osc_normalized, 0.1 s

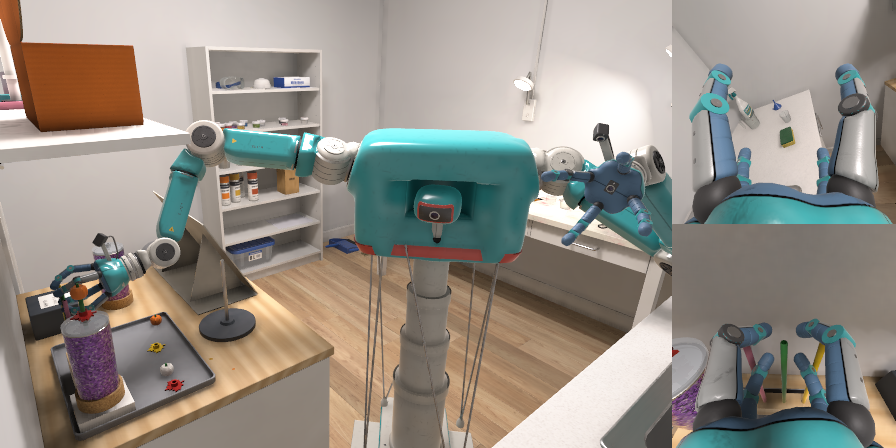R 437 -776 219, 72 -66 -19, -57 -43 -70, 39, tips 0 -27 123, 26 0 123, 0 26 123, -26 0 123. L 492 177 489, 79 -61 -7, -55 -76 34, 126, tips 0 73 123, 73 0 123, 0 -73 123, -73 0 123. Base. Camera 1153 -107 674, -93 -13 -34, -14 99 1

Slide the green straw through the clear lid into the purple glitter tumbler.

[-0.003, -0.005, -0.025, 0.000, 0.000, 0.000, 0.38, 0.000, 0.000, 0.000, 0.000, 0.000, 0.000, 0.000, 0.000, 0.000, 0.000, 0.000, 0.000, 0.000, 0.000, 0.000, 0.000, 0.000, 0.000, -1.00, 0.000, 0.000, 0.000, 0.000, 0.000, 0.000, 0.000, 0.000, 0.000, 0.000, 0.000, 0.000, 0.000, 0.000, 0.000]
